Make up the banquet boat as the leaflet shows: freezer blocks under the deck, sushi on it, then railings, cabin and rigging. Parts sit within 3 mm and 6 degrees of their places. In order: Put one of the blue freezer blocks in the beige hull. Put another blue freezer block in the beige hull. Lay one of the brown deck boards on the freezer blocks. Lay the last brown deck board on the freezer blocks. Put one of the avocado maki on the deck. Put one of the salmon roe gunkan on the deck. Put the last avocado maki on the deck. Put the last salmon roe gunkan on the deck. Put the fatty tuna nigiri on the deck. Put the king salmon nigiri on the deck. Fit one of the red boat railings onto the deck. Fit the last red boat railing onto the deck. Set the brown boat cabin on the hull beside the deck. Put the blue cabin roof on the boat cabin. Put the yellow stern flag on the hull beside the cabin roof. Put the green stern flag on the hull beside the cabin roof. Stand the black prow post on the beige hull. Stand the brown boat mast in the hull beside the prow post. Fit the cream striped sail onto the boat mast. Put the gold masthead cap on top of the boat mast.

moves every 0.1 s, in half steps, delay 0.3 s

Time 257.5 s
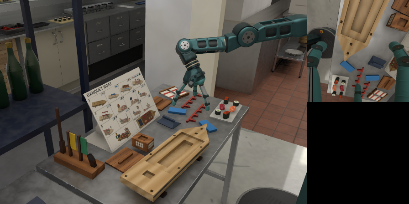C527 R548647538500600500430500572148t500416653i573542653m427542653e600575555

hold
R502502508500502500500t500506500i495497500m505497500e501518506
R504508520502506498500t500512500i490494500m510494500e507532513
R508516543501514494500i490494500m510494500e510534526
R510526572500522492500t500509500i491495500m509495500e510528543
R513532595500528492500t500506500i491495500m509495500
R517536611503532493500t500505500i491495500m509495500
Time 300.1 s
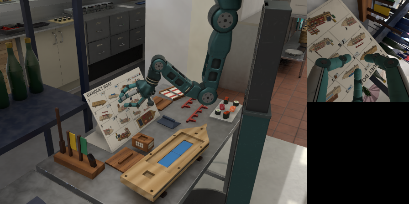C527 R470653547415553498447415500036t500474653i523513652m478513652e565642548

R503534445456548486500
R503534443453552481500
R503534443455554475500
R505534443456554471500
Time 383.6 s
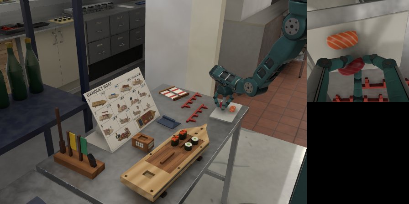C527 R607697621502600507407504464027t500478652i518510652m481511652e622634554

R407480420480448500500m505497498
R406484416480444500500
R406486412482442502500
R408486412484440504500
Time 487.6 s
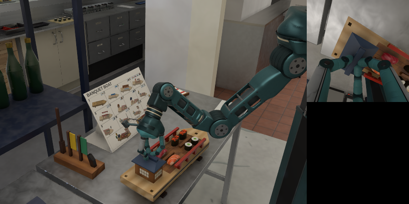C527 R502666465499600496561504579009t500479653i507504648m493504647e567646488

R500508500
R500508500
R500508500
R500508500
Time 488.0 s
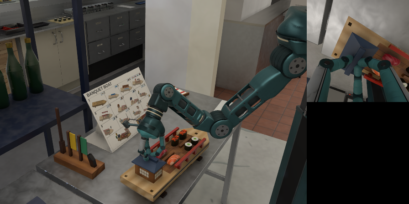C527 R502667465498600494561506579009t500479653i507504648m493504647e568647489

R500506500
hold
hold
hold
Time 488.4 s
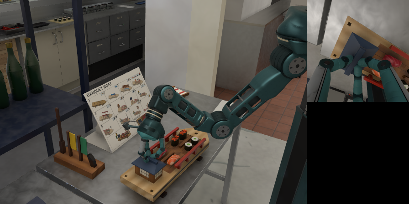C527 R502669466498600494561506579009t500479653i507504648m493504647e569648489

Rt500518491i491495494m509495494
Rt500508496i501501500m499501500
Rt500496499i513508504m487508504
Rt500492500i518510505m482510505
Rt500491500i519511505m481511505
Ri515508503m489506502
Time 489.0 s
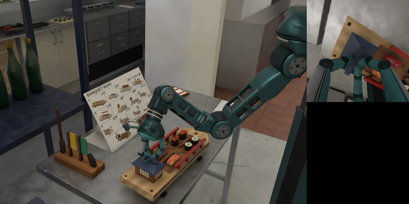C527 R502669466498600494561506579010t500479653i508505648m492505648e569648489

Rt500498500i510506502m496502501
Ri501501500
Rt500501500i497498499m501499500
hold
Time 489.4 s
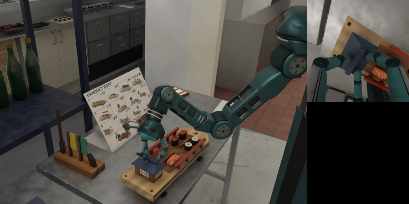C527 R502669466498600494561506579045t500470653i528516653m474515653e569648489

hold
hold
R500492500t500505500i496498500m505497500
R500480500
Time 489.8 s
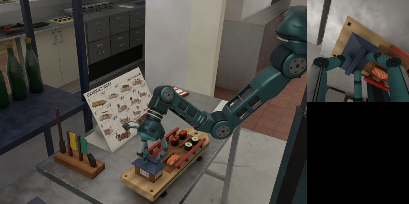C527 R502669466498600494561506579043t500471653i526515652m474515653e569648489

R500462500t500505500i496498500
R498448503502498501500t500501500i499500500
R490444510503494502500t500504498i495497498m506497497
R484448516504490505500t500501500i498499500m501500500
R481460521505486506500t500502499i498499499m503498499
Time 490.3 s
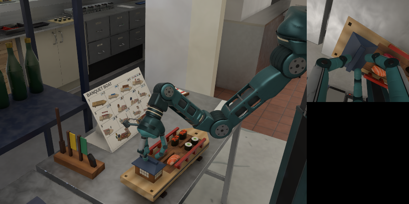C527 R502665466498600494561506579034t500475653i523513652m479512653e567646489

R481472521505484506500t500504499i495497498m505497498
R484482516505486503500t500499501i500500501m499501501
R489490509503492502500
R495496504t500497501
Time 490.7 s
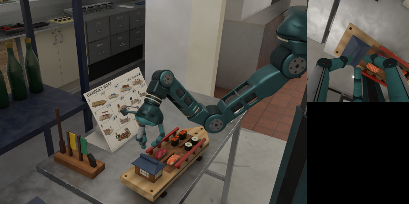C527 R499654469495600497555506583029t500477652i520512652m481511652e561641490

hold
hold
hold
B503500505
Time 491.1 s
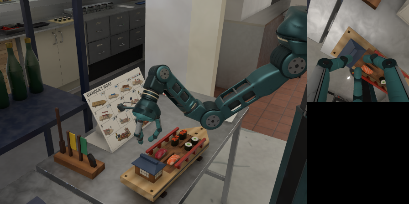C527 R496652471493600499549505587029t500477653i520511652m481511653e559638491

B510500517
B520501534
R495504496500498500500 B530501549
B537502559
R494504495 B539502565
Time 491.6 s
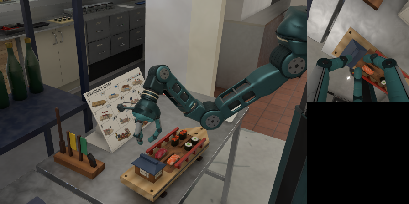C527 R496651468493600498547505588030t500477652i520512653m480511653e557638489

B539502564
B535502557
B528501546
B518501529
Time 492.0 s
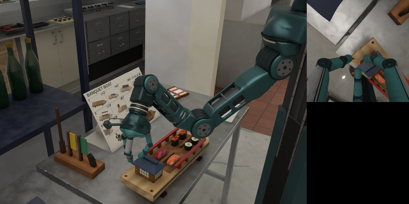C527 R487652441493600497531505595030t500477652i520512653m480511653e545638472

R502496506 B508500511
R503496508 B506500493
B512500477
R498500504 B521500463
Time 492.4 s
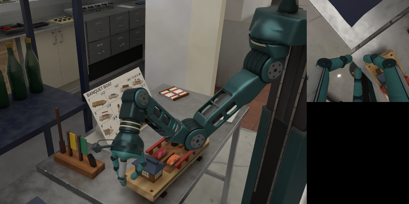C527 R483652418494600497517504598030t500477652i520512653m480511653e537638457

B529499450
B535498439
B540498432
R500498506500502500500 B542498429
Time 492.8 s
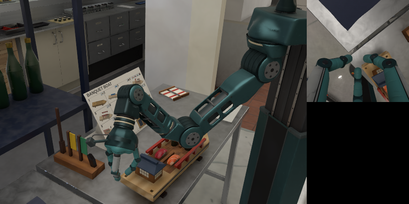C527 R476651425493600496523505597030t500477652i520512653m480511653e530638460

B543497427
B541497430
B537498437
B531498447
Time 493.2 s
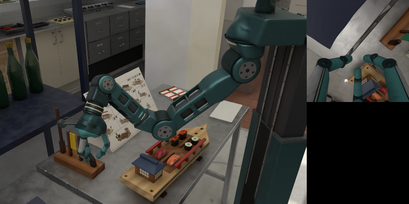C527 R449652449493600498542505591030t500477652i520512653m480511653e510638473

R504498498 B525499458
B517499473
B508500488
R503498495
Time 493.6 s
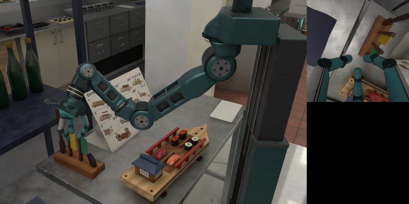C527 R428652478493600500559504581030t500477652i520512653m480511653e493638490

hold
R504498497
hold
hold
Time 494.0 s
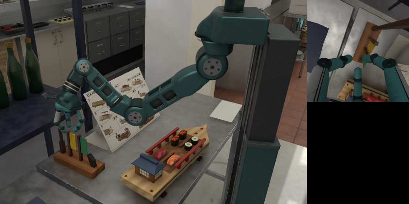C527 R423652486493600500563505577030t500477652i520512653m480511653e489638494

hold
hold
hold
R498500508500496500500
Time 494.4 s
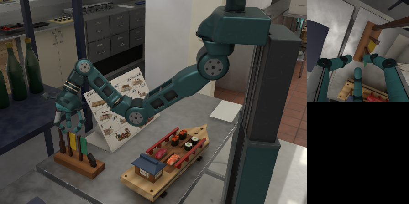C527 R424652485493600500563505578030t500477652i520512653m480511653e489638494

R493502519500492500500
R487506536499486502500
R482508551497480505500
R479512558497476507500
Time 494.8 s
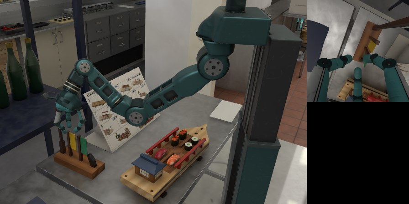C527 R424652486493600500562505578030t500477652i520512653m480511653e489638494

R477514558496474509500
R479518539498478508500
R486520520499486506500
R495518506
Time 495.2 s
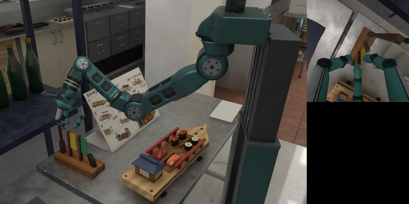C527 R420654495490599497550507586030t500477652i520512653m480511653e488635501

R500512500
R500506500
R500502500
hold
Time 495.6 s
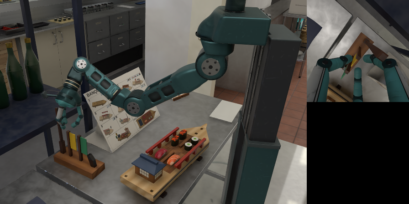C527 R417657501486599495540511591030t500477652i520512653m480511653e488634505

hold
R500508500
R503518499499502502500
R503524499501504503500
R502528501
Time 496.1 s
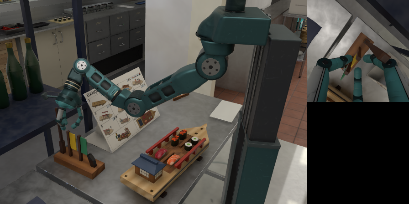C527 R417658501486599495540511591030t500477652i520512653m480511653e488634505

R500528500
R500526500
R499520502
R499516502
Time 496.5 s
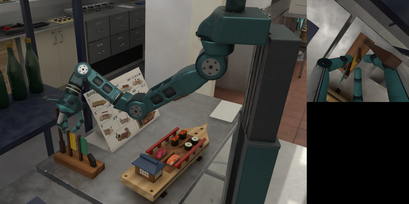C527 R417663501484599496541511590030t500477652i520512653m480511653e490637504

R500510500
hold
R500502500
hold
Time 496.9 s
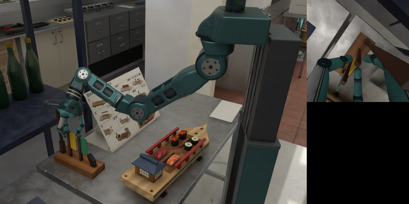C527 R417668501484599495541511590030t500477652i520512653m480511653e492639504

hold
hold
Rt500505500i495497500m505497500
hold
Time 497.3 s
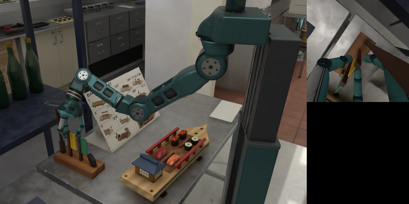C527 R417669501484599495541511590030t500477652i520512653m480511653e492639504

hold
Rt500505500i495497500m505497500
Rt500505500i495497500m505497500
Ri495497500m505497500
Rt500505500i495497499m505497499
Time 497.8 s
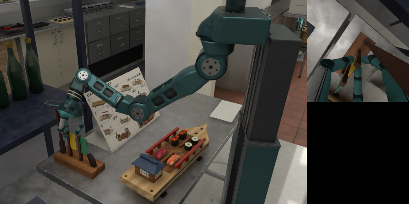C527 R417669501484599495541511590019t500481652i515509653m485509653e492639504

Rt500502499i496498498m504498498
Rt500504498i494497496m506497496
hold
Ri495497497
R501498498t500503498
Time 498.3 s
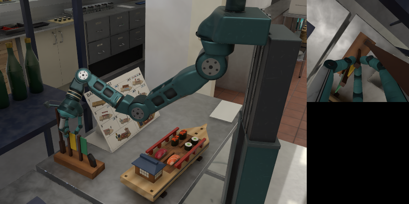C527 R417668501484599495541511590012t500486653i512507653m488507654e492639504

R501496498
R500492500
R500486500
R500482500
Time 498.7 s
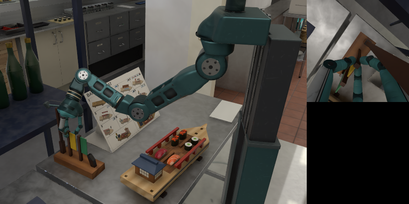C527 R417668501484599495541511590011t500486652i512507652m488507653e492639504

R500480500
R500478500
R500480500
R500484500
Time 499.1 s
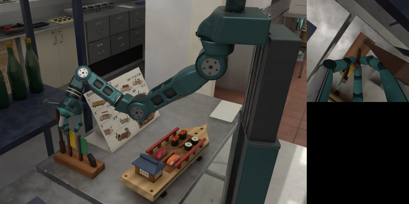C527 R417665501484599496541511590011t500485652i512507652m488507652e491638504

R500490500
hold
hold
hold
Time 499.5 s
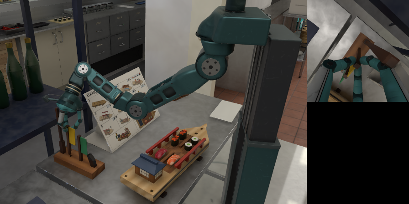C527 R417661501484599496541511590011t500486652i512507652m488507652e490637505

R500498500t500506497i491495495m509494495
R500490500499500502500t500511495i486492492m515491492
R505476498501498512500t500512494i484490490m517490490
R510462494505492522500
R512450479513480533500
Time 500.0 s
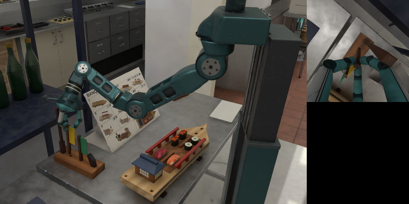C527 R417661501484599495541511590011t500486652i512507652m488507652e490636505

R510444465522468542500
R505446458531464546500
R499448460536462544500
R495450460541462544500
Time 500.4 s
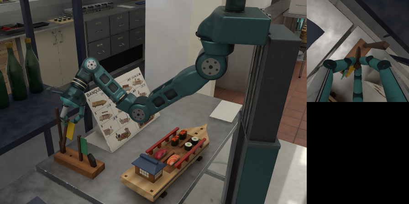C527 R418651498465594499529512595009t500487651i511506652m489507652e493640503

R493452459545462546500
R493452459545462544500
R491450458548462543500
R488450456551464542500
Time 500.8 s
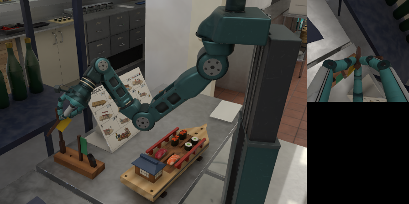C527 R417640490434575509501488599009t500487651i511506652m489507652e496645497

R489448455553464541500
R489446453556464540500
R491444454557464538500
R492442452558464537500
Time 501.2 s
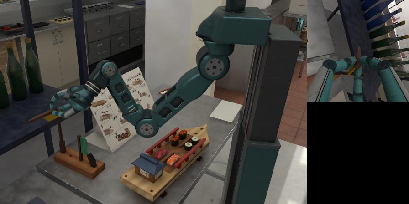C527 R414628480411545510484450585009t500487651i511506652m489507652e499648490

R493440450560466538500
R494438448562466537500
R496438447561466534500
R499442451559470529500
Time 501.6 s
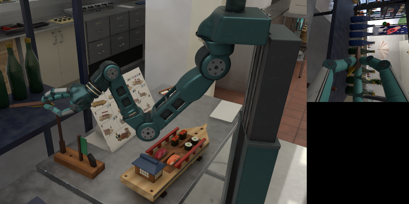C527 R412615470401516497485415551009t500487651i511506652m489507652e499648484

R500448458553476523500
R501462470537484516500
R501478480523490509500
R500490491511494505500
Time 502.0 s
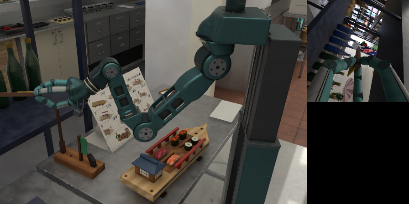C527 R411601458403498477500400506009t500487651i511506652m489507652e496645478

R501496498
hold
R500500500
hold
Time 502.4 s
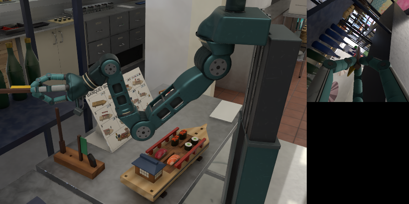C527 R411597454405496469507401491009t500487651i511506652m489507652e493642475

R500494500e498492499
R500482500e498482499
R500470500e500470500
R500462500e500460500
R500454500e496454498
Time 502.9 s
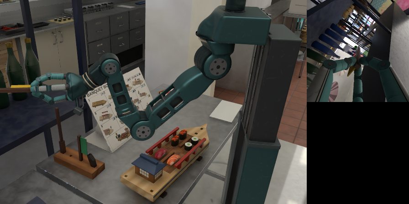C527 R412596454405496469507401491009t500487651i511506652m489507652e493642475

R500450500e494452499
R500452500t500510495i484492491m517490489e494454499
R500460500e498460499
R502466501e502464501
